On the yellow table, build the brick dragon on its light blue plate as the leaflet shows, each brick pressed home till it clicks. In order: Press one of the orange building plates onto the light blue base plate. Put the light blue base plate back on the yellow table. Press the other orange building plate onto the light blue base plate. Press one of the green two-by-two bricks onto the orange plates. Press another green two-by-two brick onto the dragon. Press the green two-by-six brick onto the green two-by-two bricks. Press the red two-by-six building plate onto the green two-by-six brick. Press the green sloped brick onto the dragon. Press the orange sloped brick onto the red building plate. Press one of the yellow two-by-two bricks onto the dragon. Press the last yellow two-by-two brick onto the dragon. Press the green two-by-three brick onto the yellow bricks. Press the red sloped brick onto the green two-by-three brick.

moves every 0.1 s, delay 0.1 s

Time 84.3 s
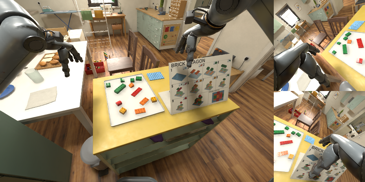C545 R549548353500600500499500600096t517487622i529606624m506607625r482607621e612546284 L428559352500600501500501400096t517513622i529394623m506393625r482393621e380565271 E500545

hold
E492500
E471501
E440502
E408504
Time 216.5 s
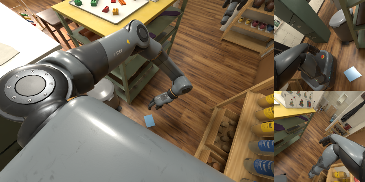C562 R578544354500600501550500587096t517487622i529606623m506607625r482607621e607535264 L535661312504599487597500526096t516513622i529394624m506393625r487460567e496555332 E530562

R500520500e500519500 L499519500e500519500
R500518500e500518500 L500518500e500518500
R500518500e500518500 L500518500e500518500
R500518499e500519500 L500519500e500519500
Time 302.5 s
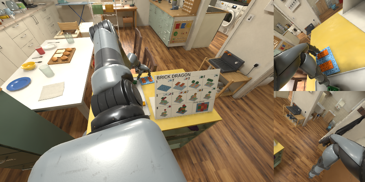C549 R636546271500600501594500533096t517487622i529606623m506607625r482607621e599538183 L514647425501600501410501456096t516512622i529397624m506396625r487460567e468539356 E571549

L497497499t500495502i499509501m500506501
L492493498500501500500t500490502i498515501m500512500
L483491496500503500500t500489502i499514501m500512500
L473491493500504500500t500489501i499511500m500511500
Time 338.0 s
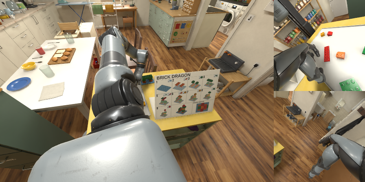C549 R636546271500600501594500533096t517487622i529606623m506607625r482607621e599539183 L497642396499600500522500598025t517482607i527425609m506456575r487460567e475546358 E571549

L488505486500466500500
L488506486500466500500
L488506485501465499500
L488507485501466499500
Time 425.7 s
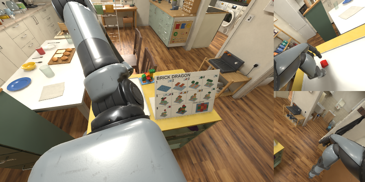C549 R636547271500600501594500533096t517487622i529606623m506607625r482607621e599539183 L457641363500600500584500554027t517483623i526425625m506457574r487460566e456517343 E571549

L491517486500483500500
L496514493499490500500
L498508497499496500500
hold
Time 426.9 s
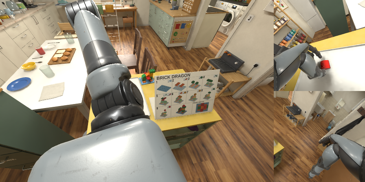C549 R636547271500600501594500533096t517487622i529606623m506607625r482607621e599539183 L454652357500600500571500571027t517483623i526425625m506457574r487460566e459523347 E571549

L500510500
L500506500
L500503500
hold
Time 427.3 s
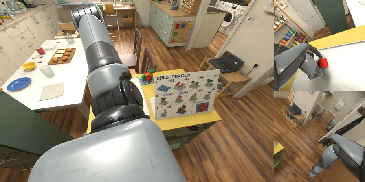C549 R636547271500600501594500533096t517487622i529606623m506607625r482607621e599539183 L454656357500600500571500571027t517483623i526425625m506457574r487460566e461526350 E571549

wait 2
Lt500495500i499505500
Lt500489500i499511500
Lt500489500i499512500
Lt500490500i499510500
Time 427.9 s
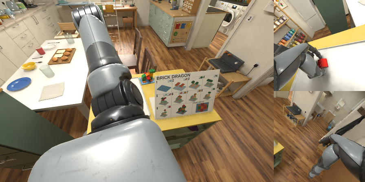C549 R636547271500600501594500533096t517487622i529606623m506607625r482607621e599539183 L454656357500600500571500571020t517479623i526429625m506457574r487460566e461527350 E571549

Lt501497499i500505498
Lt502486496i499515494m500500498r500500498
Lt503476492i498524490m500500497r500500497
Lt504472491i498525490m500500497
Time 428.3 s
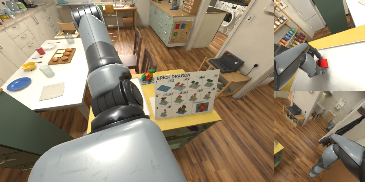C549 R636547271500600501594500533096t517487622i529606623m506607625r482607621e599539183 L454656357500600500571500571015t516476623i525434625m506456574r487460566e461527350 E571549

L500496501t505472491i498526489m500500497r500500497
L501489502i498527489m500500497r500500497
L505484509500505500500m500500497
L511482520500512500500m500500497r500500497
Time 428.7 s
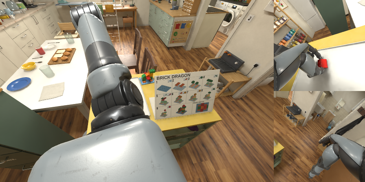C549 R636547271500600501594500533096t517487622i529606623m506607625r482607621e599539183 L454654357500600500571500571013t514475623i525434624m506456570r487460562e460525349 E571549

L518482530500517500500
L523483537500521500500t507473491m500500497r500499497
L527483541500523500500
L530484542501524500500
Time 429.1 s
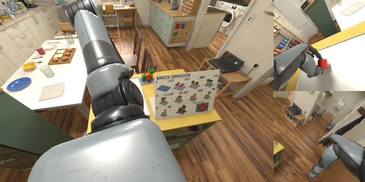C549 R636547271500600501594500533096t517487622i529606623m506607625r482607621e599539183 L461646369500600500585500552013t514475623i525435624m506456567r487459559e460523348 E571549

L532484540501524500500m500499498r500499499
L533484539500524500500
L534485539500523500500
L535486538501523500500
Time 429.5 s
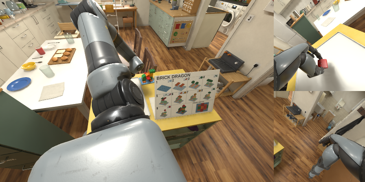C549 R636547271500600501594500533096t517487622i529606623m506607625r482607621e599539183 L474638387500600499598500519013t514475623i525435625m506456564r487458557e462525349 E571549

L537486537501524500500
L537486535501524500500
L539486534501524500500t508473491r500499499
L540486533501524500500
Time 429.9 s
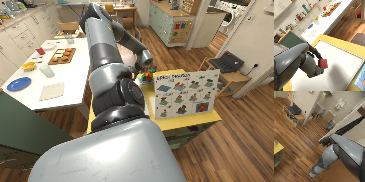C549 R636547271500600501594500533096t517487622i529606623m506607625r482607621e599539183 L490632403500600499599500483013t514475623i525435625m506455564r487458557e466528352 E571549

L541487531500524500500
L542488530500524500500
L542490529501523500500
L542491527501524499500
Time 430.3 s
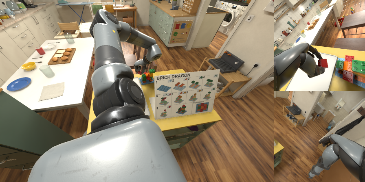C549 R636547271500600501594500533096t517487622i529606623m506607625r482607621e599539183 L507626417500600499587500450014t515475623i525434625m506455564r486457556e471533355 E571549

L539493522501524499500
L533497517501523499500e512504503
L524502512501519500500
L514507506501513500500
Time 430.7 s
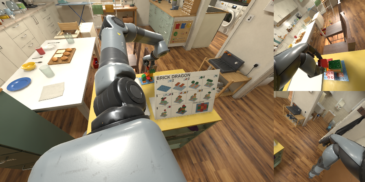C549 R636547271500600501594500533096t517487622i529606623m506607625r482607621e599539183 L523623427500600499564500423014t516475623i525434625m506455564r486457556e477536357 E571549

L506508502500507499500
L501505501500503499500
L499501500
hold
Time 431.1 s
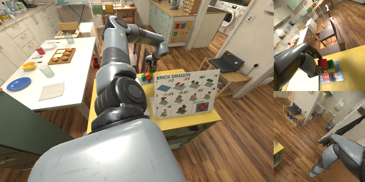C549 R636546271500600501594500533096t517487622i529606623m506607625r482607621e599539183 L527625429500600500554500416014t516475623i525434625m506455564r486457556e479537358 E571549

hold
L500503500500501500500
L500506500
L500506500
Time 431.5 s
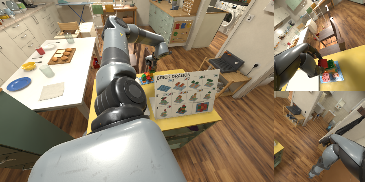C549 R636546271500600501594500533096t517487622i529606623m506607625r482607621e599539183 L527626429500600500553500415014t516475623i525434625m506455564r486457556e479537358 E571549

L500504500
L499504500
L499504500
L500503500
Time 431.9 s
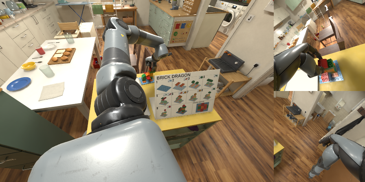C549 R636546271500600501594500533096t517487622i529606623m506607625r482607621e599539183 L527628429500600500553500415014t516475623i525435625m506455564r486457556e480538358 E571549

L500503500
hold
hold
L500505500
L500508500
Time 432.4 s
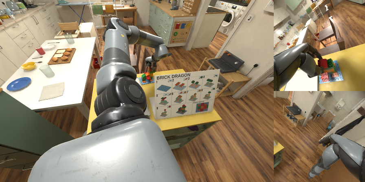C549 R636546271500600501594500533096t517487622i529606623m506607625r482607621e599539184 L527628429500600500553500415014t516475623i525434625m506455564r486457556e480539359 E571549

L500512500
L500515500
L500514500
L499514500t504473491
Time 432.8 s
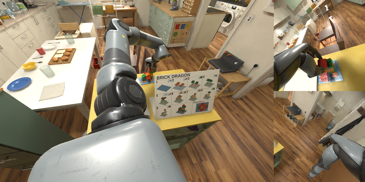C549 R636546271500600501594499533096t517487622i529606623m506607625r482607621e599539185 L528629430501600501553500415013t516474623i525434625m506455564r486457556e481539360 E571549

hold
hold
L500506500t503480494i498521492
L500499500500500500500t501493499i499507499
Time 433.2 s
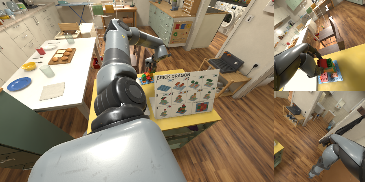C549 R636546271500600501594499533096t517487622i529606623m506607625r482607621e599539184 L528629430501600501553500415013t515475623i525434624m506455564r486457556e480540360 E571549

L500498500t501500500i500499500
L500496500t501501500i500498500
L500490499t501501500i500498500
L500483498t500502500i500498500
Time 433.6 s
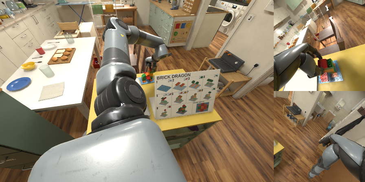C549 R636546271500600501594500533096t517487622i529606623m506607625r482607621e599539183 L527628429501600501553500415017t515477623i525432625m506455564r486457556e479538358 E571549

L497477490t500505500i500495500m500500502r500501502
L494474480t501510500i501489500m500501505r500501505
L490474470t501513500i501486500m500500506r500501505
L488477463t502510500m500500506r500501505
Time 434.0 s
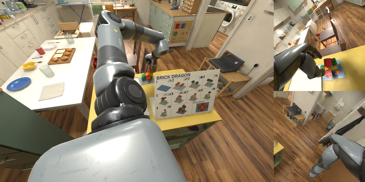C549 R636546271500600501594500533096t517487622i529606623m506607625r482607621e599539183 L526618423501600501553501415027t515484623i526424625m506456567r487458559e474533356 E571549

L488482464m500500506r500501505
L490488470r500501505
L493496479m500500503
L496502487
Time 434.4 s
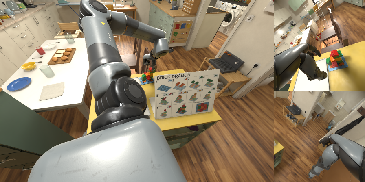C549 R636546271500600501594500533096t517487622i529606623m506607625r482607621e599539184 L521611410501600502553501415039t517491623i527416625m506456574r487459565e465525351 E571549

L498504494
L499502498
hold
hold
hold
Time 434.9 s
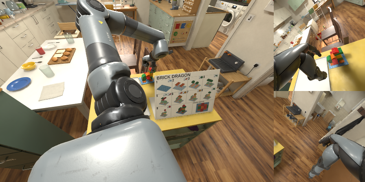C549 R636546271500600501594500533096t517487622i529606623m506607625r482607621e599539183 L520613407501600501553501415039t517492623i527416625m506456575r487459566e463524349 E571549

hold
hold
hold
hold
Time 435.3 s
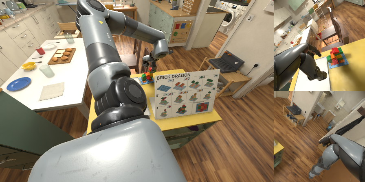C549 R636546271500600501594500533096t517487622i529606623m506607625r482607621e599539183 L521613407501600501553501415039t517492623i527416625m506456575r487459566e463524349 E571549

hold
hold
hold
hold
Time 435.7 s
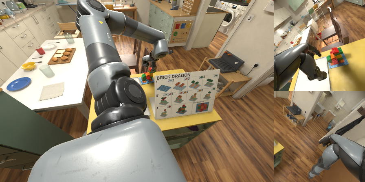C549 R636546271500600501594500533096t517487622i529606623m506607625r482607621e599539183 L521613407501600501553501415039t517492623i527416625m506456575r487459566e463524350 E571549

done
